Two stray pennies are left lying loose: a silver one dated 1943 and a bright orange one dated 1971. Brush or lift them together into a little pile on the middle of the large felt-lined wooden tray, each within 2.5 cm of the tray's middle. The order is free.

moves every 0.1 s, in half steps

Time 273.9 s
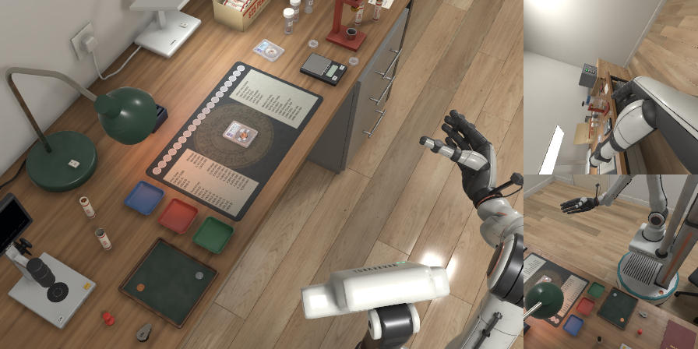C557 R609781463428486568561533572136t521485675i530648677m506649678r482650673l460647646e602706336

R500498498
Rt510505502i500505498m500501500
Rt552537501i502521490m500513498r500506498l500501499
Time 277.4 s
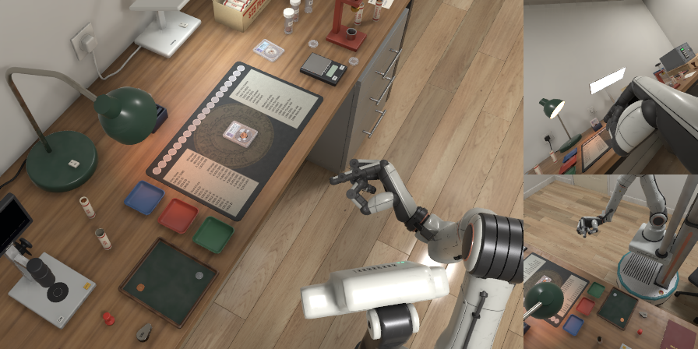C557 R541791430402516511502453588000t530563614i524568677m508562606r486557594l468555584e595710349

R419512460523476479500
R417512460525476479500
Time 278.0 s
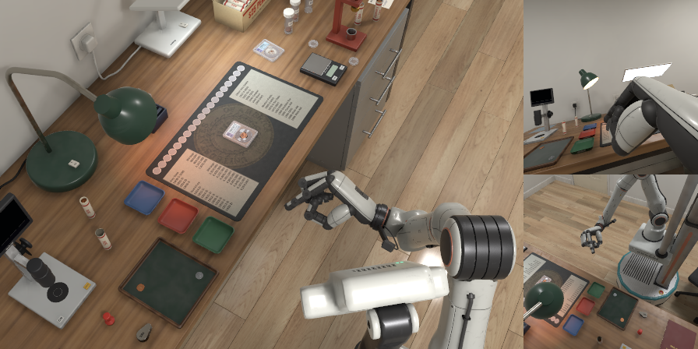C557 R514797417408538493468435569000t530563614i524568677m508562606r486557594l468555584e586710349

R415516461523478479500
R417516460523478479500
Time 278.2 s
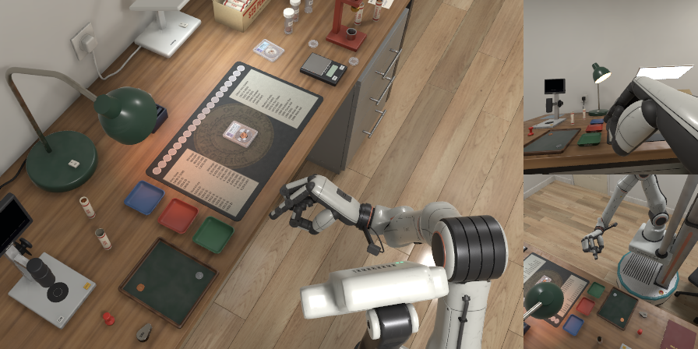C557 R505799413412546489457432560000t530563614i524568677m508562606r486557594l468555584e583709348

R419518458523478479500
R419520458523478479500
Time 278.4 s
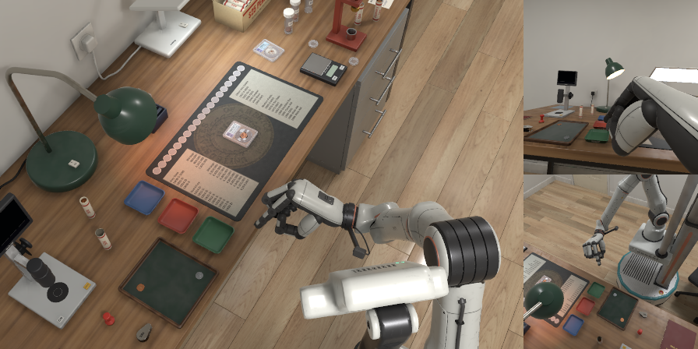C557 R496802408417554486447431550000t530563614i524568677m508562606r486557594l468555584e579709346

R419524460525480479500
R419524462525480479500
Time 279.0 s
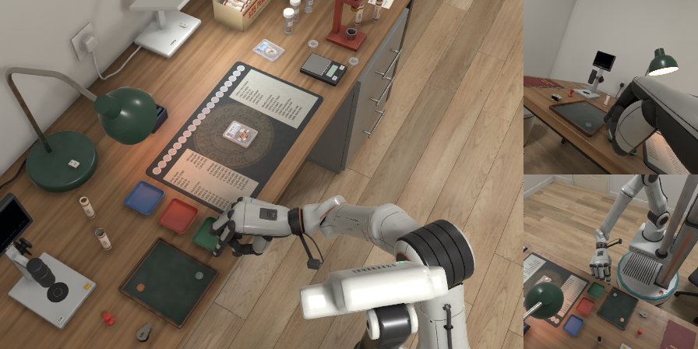C557 R471813396436575485423438516000t530563614i524568677m508562606r486557594l468555584e568710344

R445524472518486485500
R461518481514490490500
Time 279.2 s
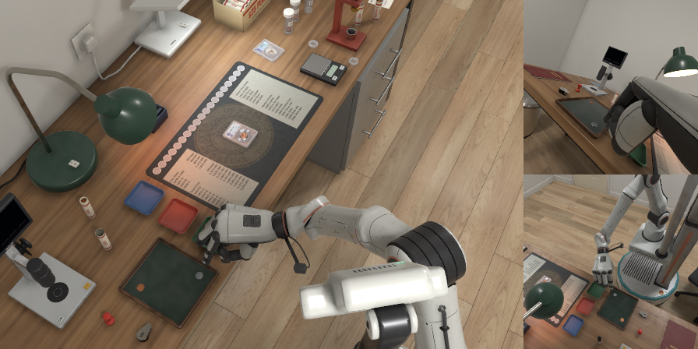C557 R466816393441579486420441509000t530563614i524568677m508562606r486557594l468555584e565710343

R480510491
R494502496502500500500
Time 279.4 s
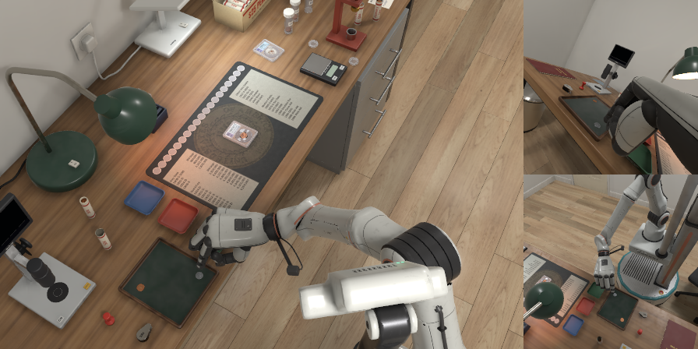C557 R462818392444582488417444504000t530563614i524568677m508562606r486557594l468555584e564710343

hold
hold
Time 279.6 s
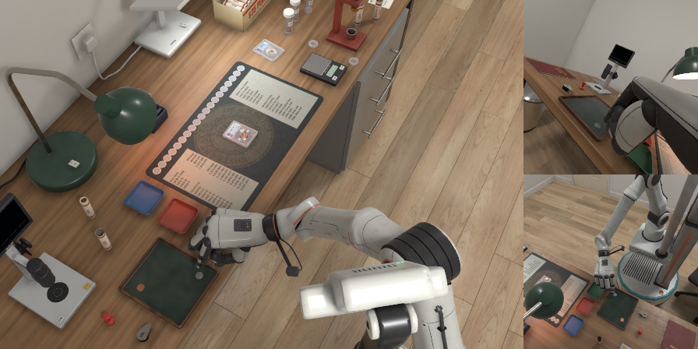C557 R462818391444582488417444504000t530563614i524568677m508562606r486557594l468555584e564710343

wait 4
R504498498
hold
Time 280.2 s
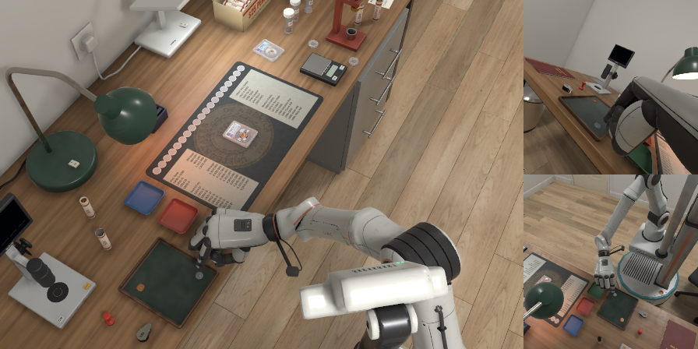C557 R462818391444582488417444504000t530563614i524568677m508562606r486557594l468555584e564710343

hold
R500498500
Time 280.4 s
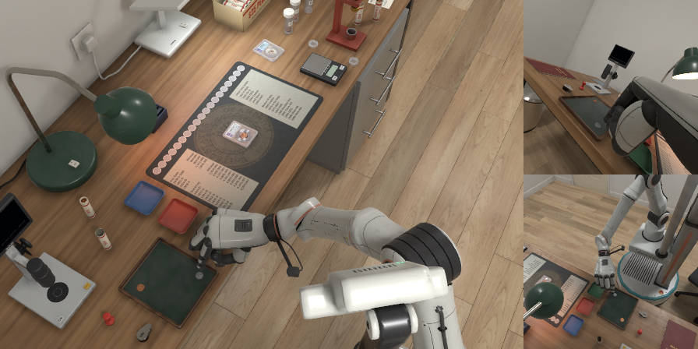C557 R462818391444582488417444504000t530563614i524568677m508562606r486557594l468555584e564710343

R500500498
R500508488
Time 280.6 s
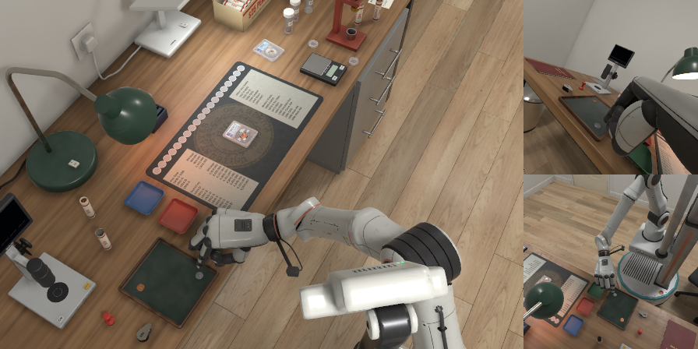C557 R462818391444582488417444504000t530563614i524568677m508562606r486557594l468555584e564710343

R501516480
R501522482
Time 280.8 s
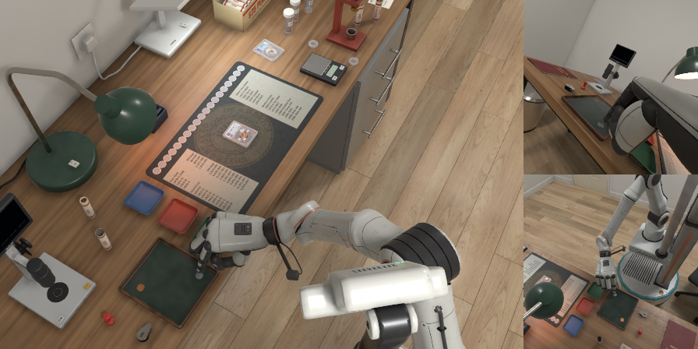C557 R462820389444582488417444504000t530563614i524568677m508562606r486557594l468555584e563710343

R502524490
R500522496
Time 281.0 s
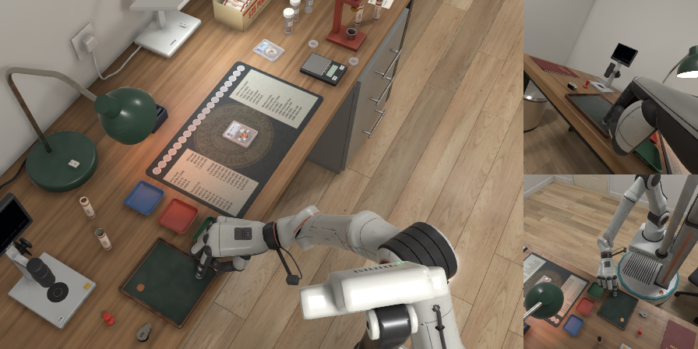C557 R462823388444582488417444504000t530563614i524568677m508562606r486557594l468555584e562711344

R500514498
hold
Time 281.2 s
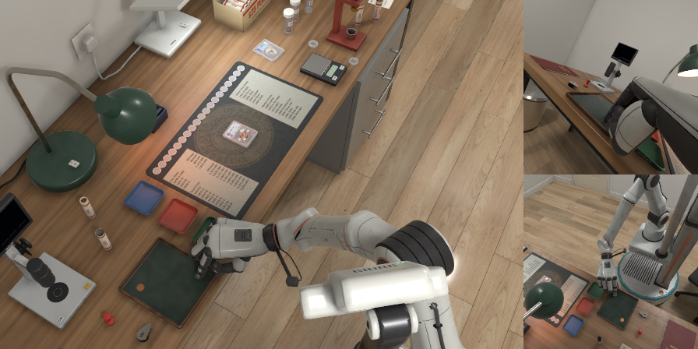C557 R462824388443581488418443504000t530563614i524568677m508562606r486557594l468555584e562712345

hold
hold
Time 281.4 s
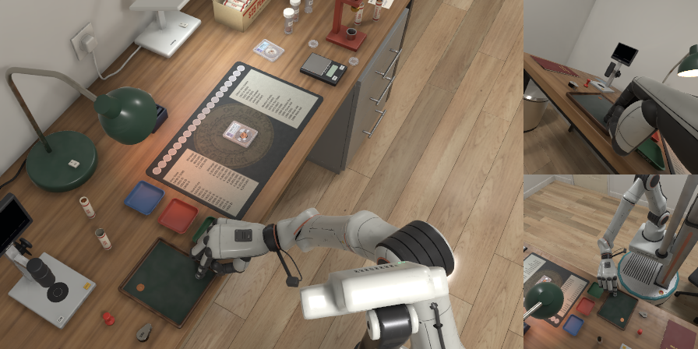C557 R462824388443581488418443504000t530563614i524568677m508562606r486557594l468555584e562712345

R494504498500498498500i500499500
R486500496
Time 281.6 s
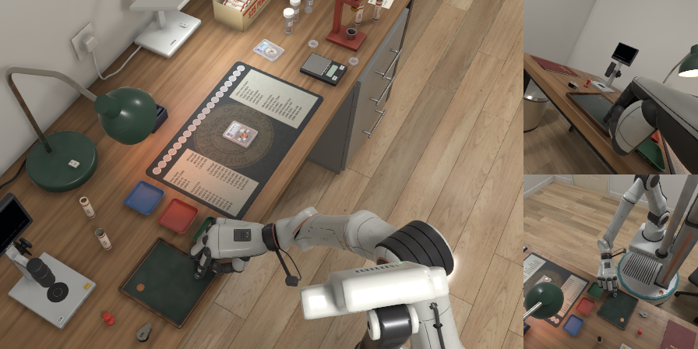C557 R461824388444582488418444504000t530563614i524568677m508562606r486557594l468555584e561712345

R474500495500496500500
R464502491502494500500
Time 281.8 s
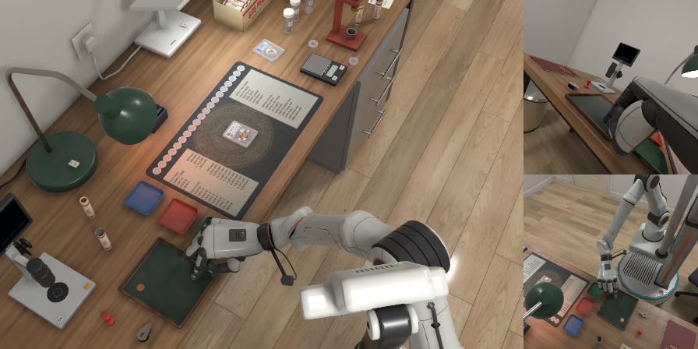C557 R459824388444582487417444503000t530563614i525567676m508562606r486557594l468555584e560712345

R458502491502494500500
R460502491500494500500
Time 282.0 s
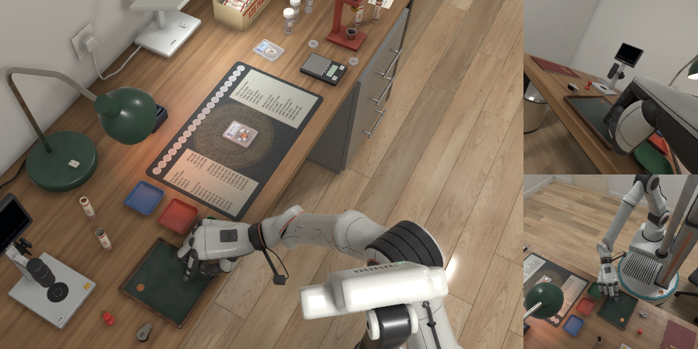C557 R453824387444582486417444500000t530563614i525566676m508562606r486557594l468555584e558714346

R464502491i500502501
R468502493500496502500
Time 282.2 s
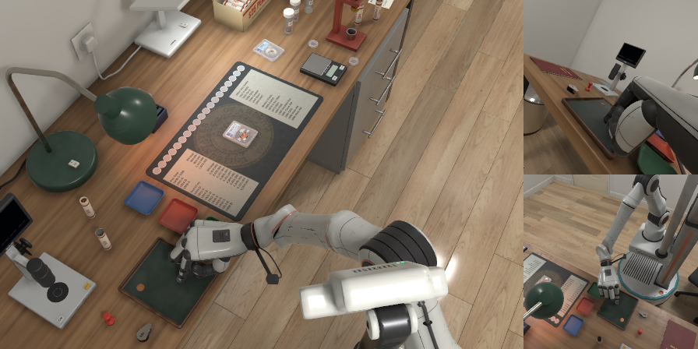C557 R450824386445582485417444499000t530563614i525567677m508562606r486557594l468555584e556715346

R476502495
R486502496
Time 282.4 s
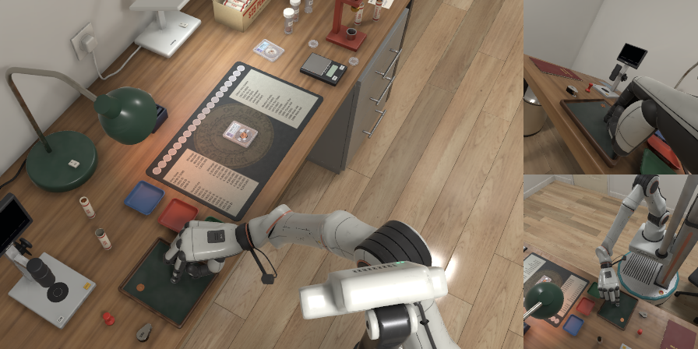C557 R447824385444582484418443498000t530563614i525569677m508562606r486557594l468555584e554716347

R494502498
hold
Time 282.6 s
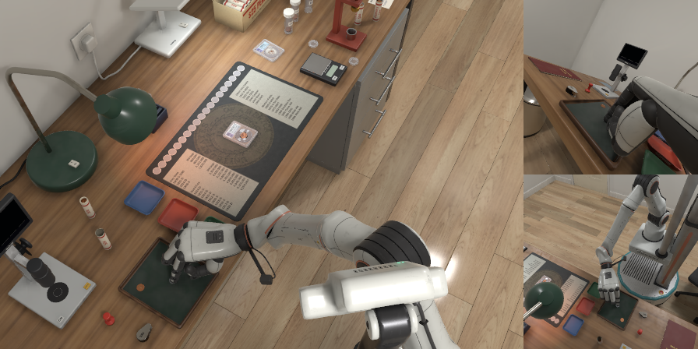C557 R446824385444581484418443498000t530563614i525569677m508562606r486557594l468555584e554716347

R502500498500498500500i500499499
R502500498i500498499
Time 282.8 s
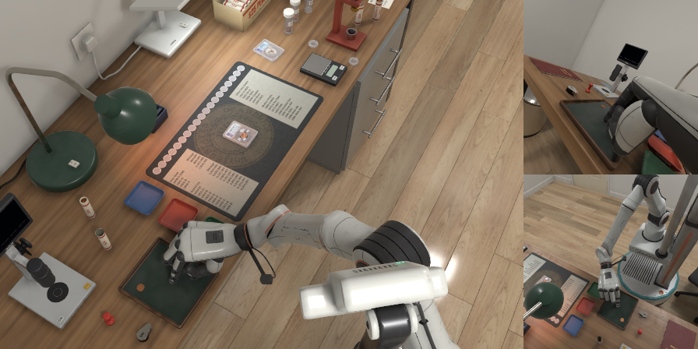C557 R446824385444581484418443497000t530563614i525569677m508562606r486557594l468555584e554716347

Ri499500500
Ri499503501
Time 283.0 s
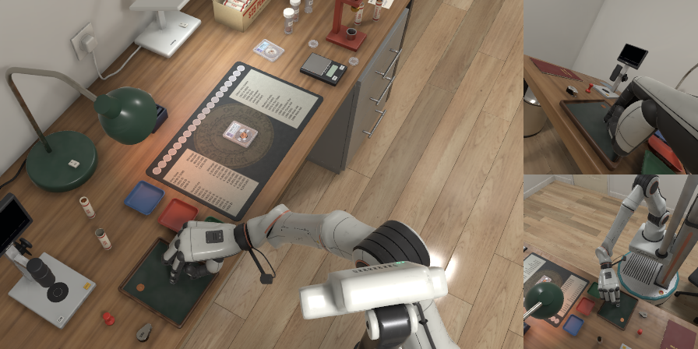C557 R446824385444581483418443497000t530563614i524569677m508562606r486557594l468555584e554716347

Ri499501500
R500492500i500499499
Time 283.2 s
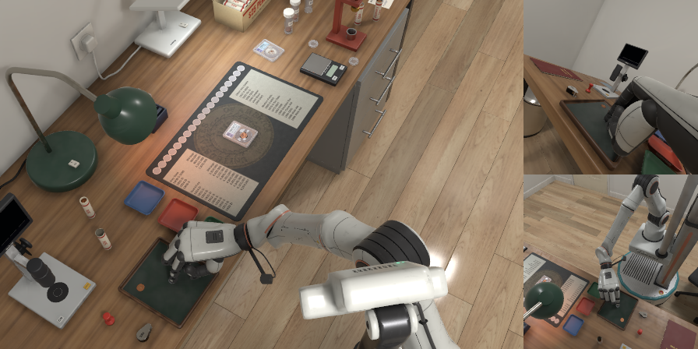C557 R446824385444581483418443497000t530563614i524571677m508562606r486557594l468555584e554716347

R498482498i500495499
R490470496500498500500
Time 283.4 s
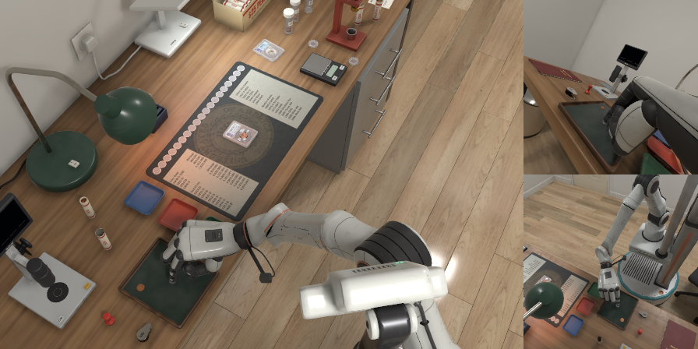C557 R446822385445581483418443497000t530563614i524568677m508562606r486557594l468555584e554716346

R478464495500496502500i499504502
R458468491500494502500i500501500
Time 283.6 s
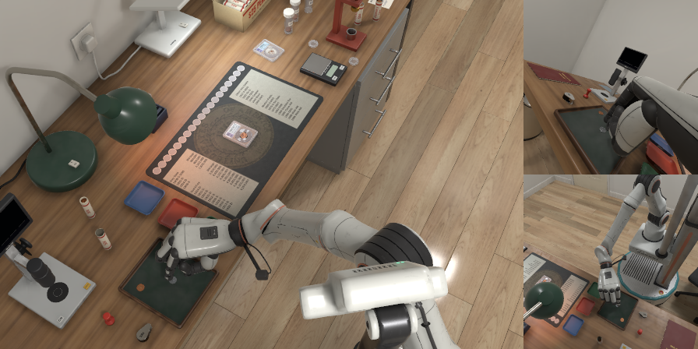C557 R443819385444581483418443496000t530563614i524568677m508562606r486557594l468555584e554715345

R442478488500494502500
R436490486500494502500
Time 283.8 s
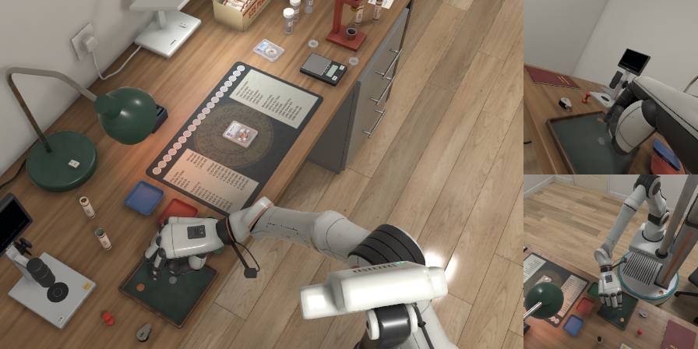C557 R435816383445581481418443494000t530563614i524568677m508562606r486557594l468555584e552716345

R442500488500494502500i501496499
R460506491
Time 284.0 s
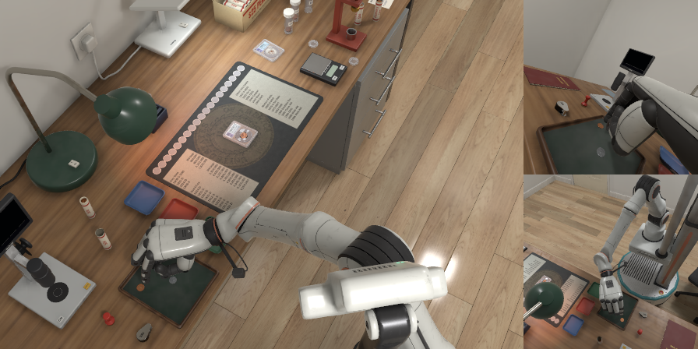C557 R430816382445581479418443492000t530563614i525568676m508562606r486557594l468555584e548719346

R478506495500498502500i500498500
R492502496i499502501
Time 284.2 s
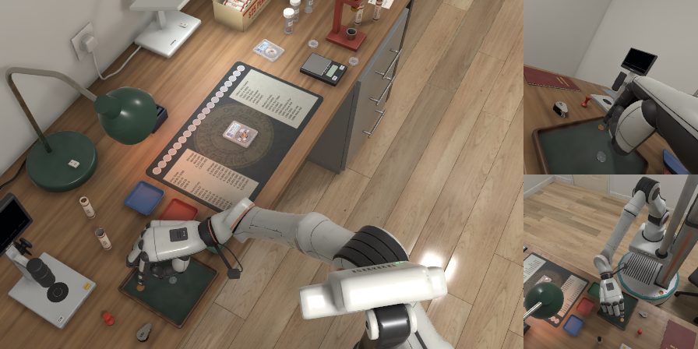C557 R427817381445581479419442491000t530563614i525566676m508562606r486557594l468555584e546720347

hold
hold
